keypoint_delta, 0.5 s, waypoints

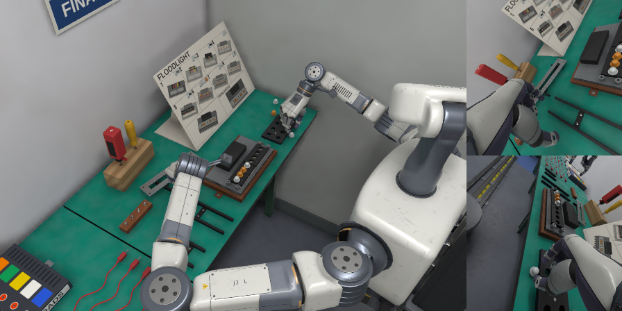R 226 1022 1124, 0 100 0, -76 0 -66, 14, tips 16 26 125, 15 67 126, 7 43 74, -10 40 66, -21 39 60. L -130 926 756, 0 100 0, 41 0 -91, 44, tips 15 -6 124, 15 -87 125, 6 -43 75, -10 -40 66, -21 -39 59. Base. Camera 1068, 0 72 69, 100 0 0

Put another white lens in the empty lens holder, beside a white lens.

R499523499497500497504500503t500500500i500500500m500500500r500500500l500500500 L500500500498500504502500496t500500500i500500500m500500500r500500500l500500499
